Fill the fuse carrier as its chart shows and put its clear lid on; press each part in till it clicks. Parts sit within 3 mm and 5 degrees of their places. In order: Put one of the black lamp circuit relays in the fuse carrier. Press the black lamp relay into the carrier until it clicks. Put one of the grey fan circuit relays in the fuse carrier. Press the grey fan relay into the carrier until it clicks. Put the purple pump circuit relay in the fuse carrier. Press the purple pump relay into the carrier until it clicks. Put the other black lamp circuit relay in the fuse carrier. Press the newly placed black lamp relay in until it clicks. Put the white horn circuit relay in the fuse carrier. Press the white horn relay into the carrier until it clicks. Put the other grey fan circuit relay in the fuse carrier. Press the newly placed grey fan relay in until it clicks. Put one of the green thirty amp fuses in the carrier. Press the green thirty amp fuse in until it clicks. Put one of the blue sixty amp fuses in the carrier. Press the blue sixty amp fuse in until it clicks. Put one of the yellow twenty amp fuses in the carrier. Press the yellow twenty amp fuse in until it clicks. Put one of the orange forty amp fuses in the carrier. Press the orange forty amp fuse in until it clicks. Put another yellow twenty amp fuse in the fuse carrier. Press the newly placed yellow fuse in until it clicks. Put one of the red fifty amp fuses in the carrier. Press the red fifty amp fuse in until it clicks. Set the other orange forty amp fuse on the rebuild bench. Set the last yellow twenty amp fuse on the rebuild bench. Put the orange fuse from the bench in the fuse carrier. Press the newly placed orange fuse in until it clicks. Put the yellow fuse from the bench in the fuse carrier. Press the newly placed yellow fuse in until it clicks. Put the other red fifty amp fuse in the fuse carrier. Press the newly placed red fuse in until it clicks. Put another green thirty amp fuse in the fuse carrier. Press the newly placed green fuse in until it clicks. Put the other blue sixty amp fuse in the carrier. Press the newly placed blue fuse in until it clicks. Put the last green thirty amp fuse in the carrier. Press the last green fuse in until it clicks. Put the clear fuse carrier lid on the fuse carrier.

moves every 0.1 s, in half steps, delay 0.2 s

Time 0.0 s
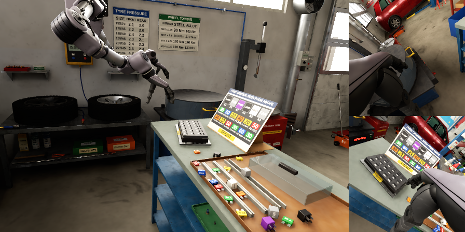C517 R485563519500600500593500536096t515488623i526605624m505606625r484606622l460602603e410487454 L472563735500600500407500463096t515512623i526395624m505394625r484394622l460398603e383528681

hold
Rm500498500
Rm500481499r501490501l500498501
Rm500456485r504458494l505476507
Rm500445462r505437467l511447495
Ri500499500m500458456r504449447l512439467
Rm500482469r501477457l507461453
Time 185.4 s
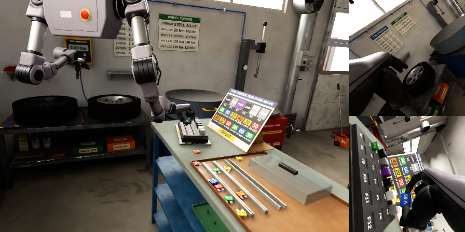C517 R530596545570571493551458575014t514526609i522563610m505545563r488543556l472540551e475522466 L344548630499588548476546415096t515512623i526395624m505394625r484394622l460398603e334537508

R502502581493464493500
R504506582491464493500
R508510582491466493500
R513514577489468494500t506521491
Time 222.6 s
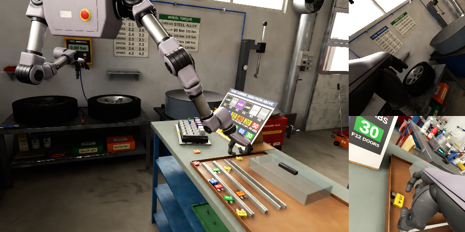C517 R585619488503600500599497487022t515521608i523571609m505543575r489540566l473538560e506513477 L344548630500588548476546415096t515512623i526395624m505394625r484394622l460398603e334537508

hold
R505510503500500498500
R507520507
R508524511
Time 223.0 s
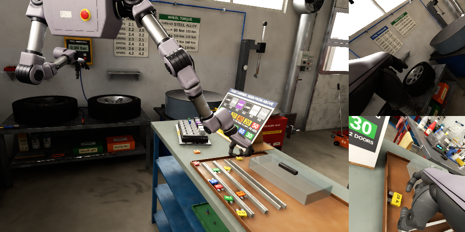C517 R585619487502600500599498484022t515521608i523571609m505543575r489540566l473538560e506513477 L344548630500588548476546415096t515512623i526395624m505394625r484394622l460398603e334537508

R505520509
R505514507
R503510504
R500508500
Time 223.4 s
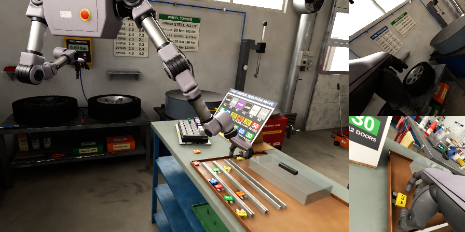C517 R587623488503600500599497485022t515521608i523571609m505543575r489540566l473538560e505519485 L344548630499588548476546415096t515512623i526395624m505394625r484394622l460398603e334537508

R498506498
R498504500500500500500
hold
R500500500
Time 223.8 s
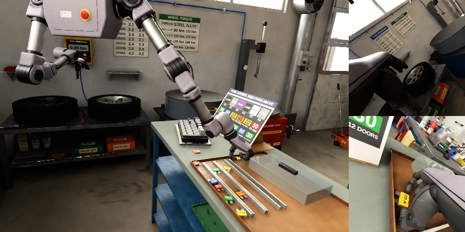C517 R587625489503600500599497484022t515521608i523571609m505543575r489540566l473538560e505521489 L344548630500588548476546415096t515512623i526395624m505394625r484394622l460398603e334537508

R500500500t500499501
hold
hold
Rt500502501i500499501
